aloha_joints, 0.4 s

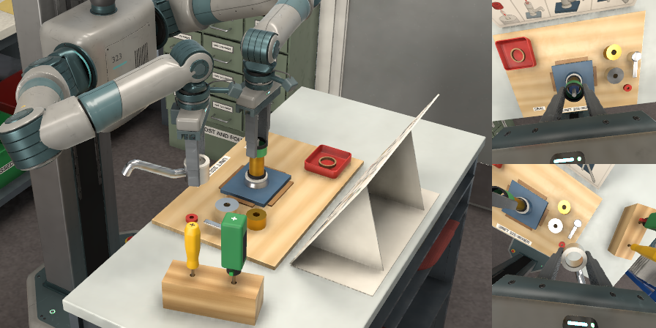R joints 111 54 -85 108 -72 106 -146, 537 -312 179, 2 1 -100, 39 -92 0, 53. L joints 111 6 -95 89 -69 88 -97, 554 -82 124, 0 0 -100, 1 -100 0, 43. Torso joints 596. Camera 1344 -1508 1150, -42 72 -55, 86 51 1
[1.940, 0.099, -1.651, 1.548, -1.202, 1.539, -1.698, 0.34, 1.938, 0.939, -1.483, 1.888, -1.251, 1.844, -2.543, 0.42, 0.596]

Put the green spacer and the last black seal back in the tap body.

[1.878, 0.102, -1.688, 1.593, -1.267, 1.482, -1.668, 0.26, 1.939, 0.936, -1.483, 1.885, -1.249, 1.848, -2.542, 0.34, 0.596]
